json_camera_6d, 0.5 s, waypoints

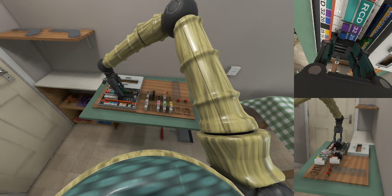R -206 -48 779, 28 69 67, 15 -72 68, 44. Base. Head -12 46. Camera 629, 0 -70 -72
{"arm": {"position": [-0.206, -0.048, 0.779], "rotation": [-0.949, 0.088, 0.302, 0.151, -0.715, 0.682], "gripper": 0.044}, "base": [0.000, 0.000, 0.000], "head": [-0.209, 0.802]}

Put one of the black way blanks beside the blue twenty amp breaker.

{"arm": {"position": [-0.205, -0.036, 0.792], "rotation": [-0.949, 0.089, 0.303, 0.151, -0.716, 0.682], "gripper": 0.034}, "base": [0.000, 0.000, 0.000], "head": [-0.209, 0.802]}
